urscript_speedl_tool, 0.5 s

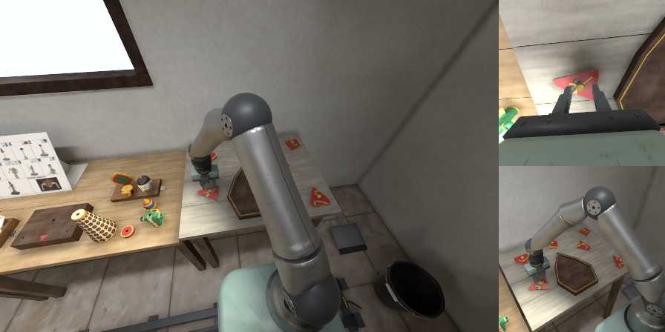R -189 677 476, 0 100 0, 99 0 17, 38. Camera 733, 0 75 66, 100 0 0

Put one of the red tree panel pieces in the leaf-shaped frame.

speedl(in_tool([-0.012, -0.006, 0.033, 0.00, 0.00, 0.00]), a=5)
rq_move(166)
